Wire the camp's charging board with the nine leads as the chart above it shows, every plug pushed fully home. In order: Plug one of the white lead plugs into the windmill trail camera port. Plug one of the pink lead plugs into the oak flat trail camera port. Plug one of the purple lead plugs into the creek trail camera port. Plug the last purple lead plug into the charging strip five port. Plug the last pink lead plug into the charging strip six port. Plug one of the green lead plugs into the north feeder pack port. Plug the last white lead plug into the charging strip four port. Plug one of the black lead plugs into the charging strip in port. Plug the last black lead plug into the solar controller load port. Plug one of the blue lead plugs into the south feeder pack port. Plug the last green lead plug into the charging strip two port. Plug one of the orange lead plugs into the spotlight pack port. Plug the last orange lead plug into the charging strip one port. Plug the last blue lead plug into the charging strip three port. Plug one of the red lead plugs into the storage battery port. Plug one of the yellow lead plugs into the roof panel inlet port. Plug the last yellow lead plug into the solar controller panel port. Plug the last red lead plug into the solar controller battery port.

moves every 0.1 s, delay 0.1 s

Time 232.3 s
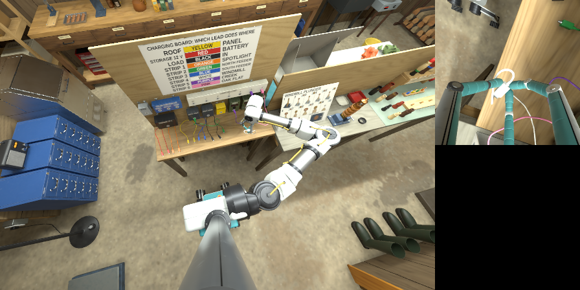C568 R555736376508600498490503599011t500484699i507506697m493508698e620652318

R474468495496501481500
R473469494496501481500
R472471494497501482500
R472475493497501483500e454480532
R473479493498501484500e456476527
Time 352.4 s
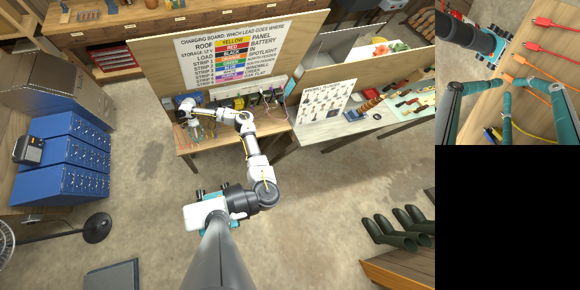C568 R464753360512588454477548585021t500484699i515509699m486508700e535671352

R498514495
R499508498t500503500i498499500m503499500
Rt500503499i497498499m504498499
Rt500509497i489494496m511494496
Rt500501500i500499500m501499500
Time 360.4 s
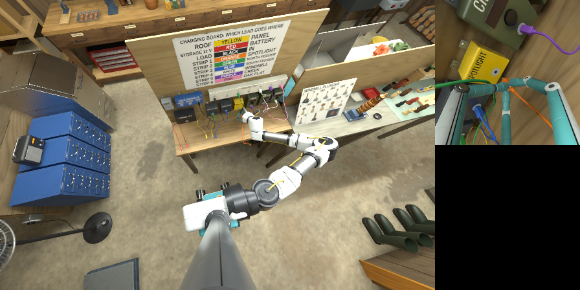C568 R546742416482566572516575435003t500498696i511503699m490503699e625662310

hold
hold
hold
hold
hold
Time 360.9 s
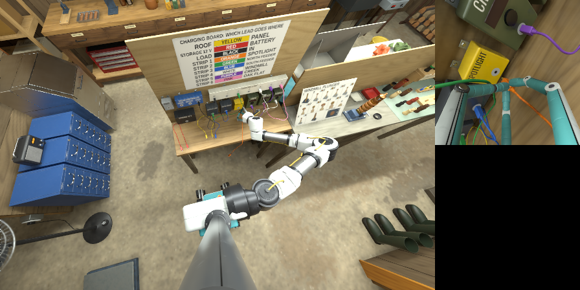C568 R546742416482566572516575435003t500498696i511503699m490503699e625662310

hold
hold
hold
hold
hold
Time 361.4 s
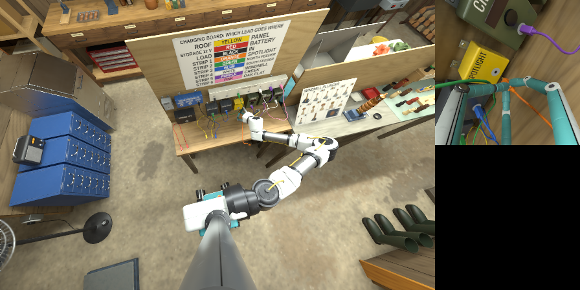C568 R546742416482566572516575435003t500498696i511503699m490503699e625662310

hold
hold
hold
hold
hold
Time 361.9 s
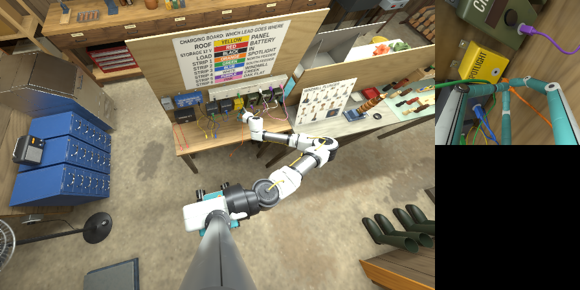C568 R546742416482566572516575435003t500498696i511503699m490503699e625662310

hold
hold
hold
hold
hold
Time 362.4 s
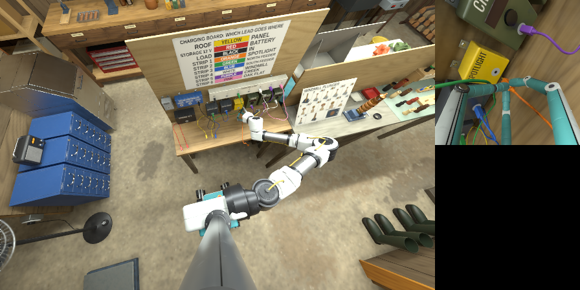C568 R546742416482566572516575435003t500498696i511503699m490503699e625662310

hold
hold
hold
hold
hold
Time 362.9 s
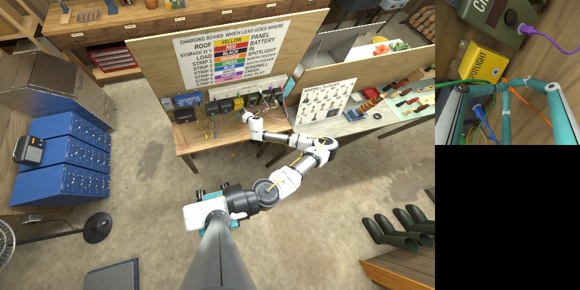C568 R546742416482566572516575435003t500498696i511503699m490503699e625662310

hold
R502496495
R504492491
R508484485499500499500
R511476480497500499500
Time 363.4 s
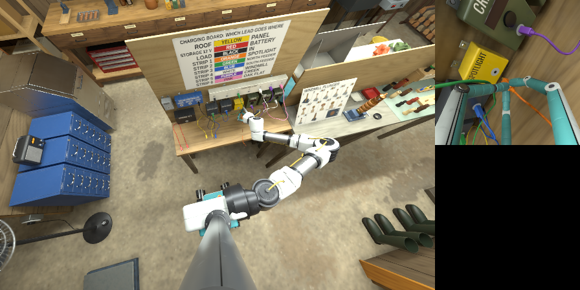C568 R547741415482567572516575435003t500498696i511503699m490503699e626662309

R514464479496500499500
R515453480495500498500
R515442484495500498500
R513436488495500498500
R512433490494500498500
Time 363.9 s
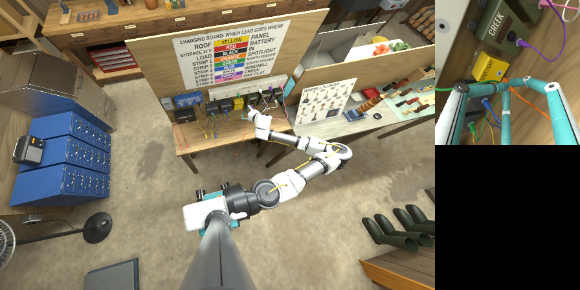C568 R553725408483571569517571431003t500498696i511503699m490503699e632657300

R511432491494500498500
R510432493494500498500
R509433494494500498500
R509435495494500498500
R508437496493500498500
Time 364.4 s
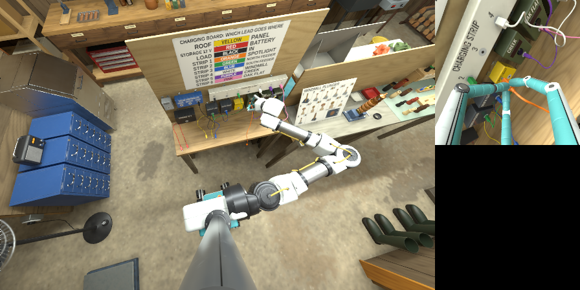C568 R558699405485576563518565426003t500498696i511503699m490503699e634652296

R507439497493500498500
R505440497493500497500e492481514
R505443497494500497500
R504446497494500498500
R504451497495500498500
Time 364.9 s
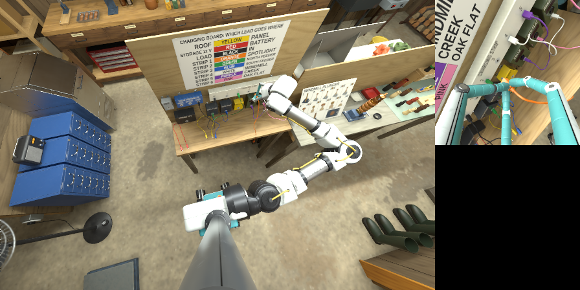C568 R561676404487582556520558421003t500498696i511503699m490503699e631646301

R503456498495500498500
R502459499496501498500
R501462499496501499500
R500465498497500499500
R501470498497500499500
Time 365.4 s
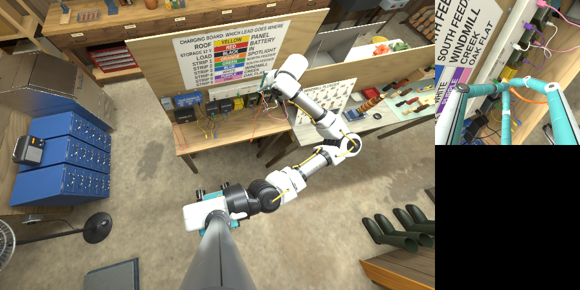C568 R563659404489585551521552417003t500498696i511503699m490503699e627639307

R501476498
R500483499
R499489499499500499500
hold
hold
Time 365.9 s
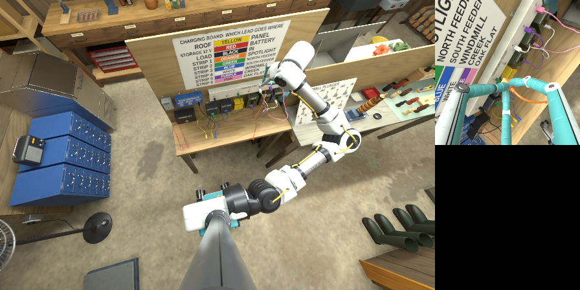C568 R563652404490587549521550416003t500498696i511503699m490503699e624635310

R499498498
hold
hold
hold
hold
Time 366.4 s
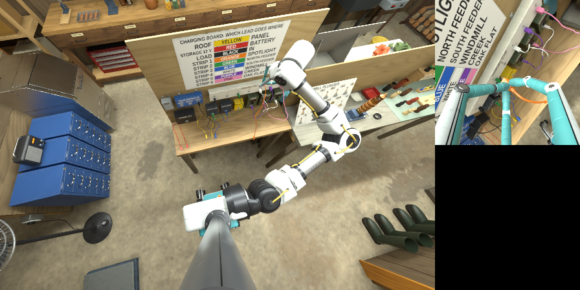C568 R563652404490587549522550416003t500498696i511503699m490503699e624635310

hold
R499496499
R498492501
R497486503
R496481506e494490505
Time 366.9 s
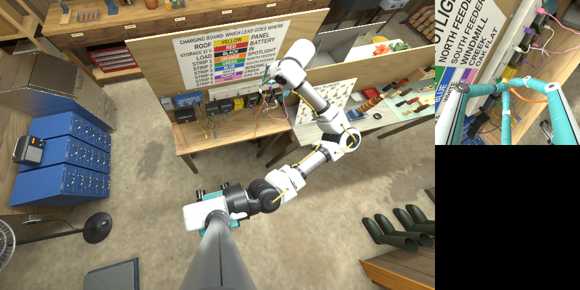C568 R563651404490587548522549416003t500498696i511503699m490503699e623635311

R496477509
R496474511
R496475512
R495477513
R495480513
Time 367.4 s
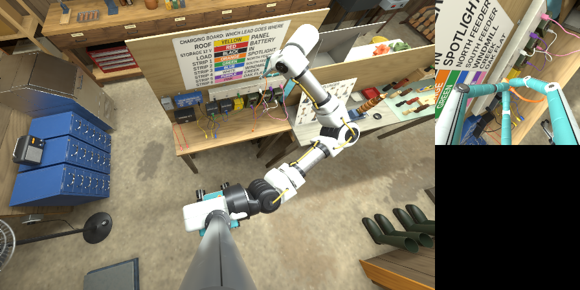C568 R562642408490587548522549416003t500498696i511503699m490503699e619629314

R495484511
R497488508
R497491505
hold
hold
